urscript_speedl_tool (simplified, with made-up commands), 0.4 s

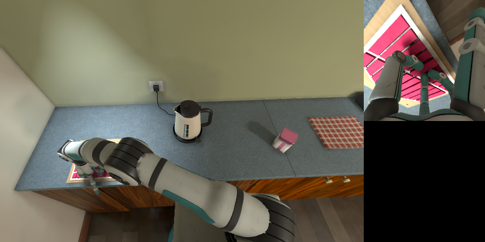R -443 884 317, 0 100 2, -100 0 -5, 17, tips 0 -17 133, 110 -36 132, 9 13 133, -9 13 132, -106 -35 135. Base. Camera 904, 0 81 59, 100 0 0

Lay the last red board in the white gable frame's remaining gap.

speedl(in_tool([0.001, 0.001, 0.004, 0.00, 0.00, 0.00]), a=5)
rq_move(217)
set_thumb([0.000, -0.014, 0.001])
set_index([0.000, 0.000, 0.000])
set_middle([0.005, 0.010, 0.000])
set_ring([-0.007, 0.011, 0.001])
set_little([-0.005, -0.003, -0.004])
set_base([0.000, 0.000, 0.000])
